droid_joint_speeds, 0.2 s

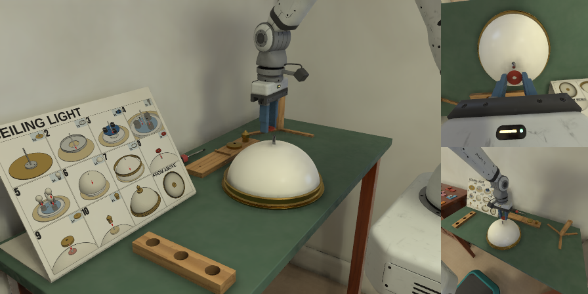R joints 10 28 111 0 41 -15, 543 -87 166, 1 0 -100, -9 100 0, 32. Torso joints 516. Base. Camera -10 744 497, 61 -70 -37, -76 -65 -1

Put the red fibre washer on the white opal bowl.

[0.04, -0.07, 0.26, 0.00, -0.19, -0.04, 0.74, 0.000, 0.000, 0.000, 0.00]
